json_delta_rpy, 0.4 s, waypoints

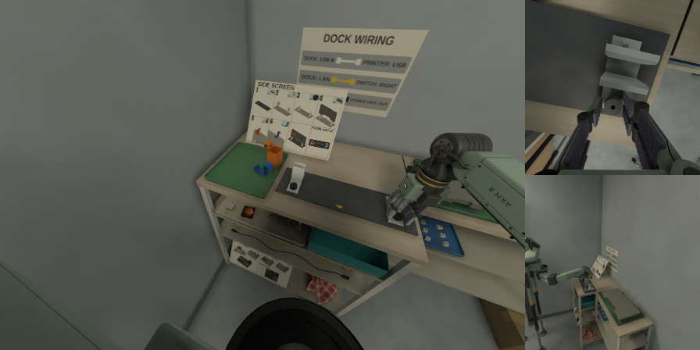R 694 -233 886, -1 0 -100, 19 -98 0, 33. Base. Head 23 42. Camera 233 33 1347, 68 29 -68, 39 -92 0

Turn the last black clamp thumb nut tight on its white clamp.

{"arm": {"position": {"x": 0.0, "y": 0.1, "z": -0.5}, "rotation": {"roll": 0.0, "pitch": -0.1, "yaw": 52.1}}, "base": {"forward": -0.1, "left": -0.2, "turn_left": 0.0}}
